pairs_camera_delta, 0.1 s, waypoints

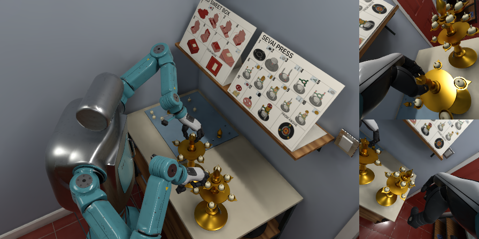R 45 243 1070, 1 71 71, 92 -28 27, 31, tips 16 15 107, 16 78 107, 6 43 74. L 57 86 1390, 0 70 71, -97 -17 18, 25, tips 16 -27 124, 24 -66 126, 7 -67 125. Base. Camera 1347, -1 -71 -71

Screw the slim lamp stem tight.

R: position x=-1 y=+0 z=+0 rotation rx=+0.0 ry=+0.2 rz=+0.6 grip=-1 thumb thumb_x=+0 thumb_y=+0 thumb_z=+0 index index_x=+0 index_y=+0 index_z=+0 middle middle_x=+0 middle_y=+0 middle_z=+0 | L: position x=+0 y=+0 z=-1 rotation rx=+0.1 ry=+30.3 rz=+30.5 grip=-15 thumb thumb_x=+0 thumb_y=-13 thumb_z=-3 index index_x=-1 index_y=+7 index_z=-2 middle middle_x=+0 middle_y=+5 middle_z=-2 | base forward=+0 left=+0 turn_left=+0.0
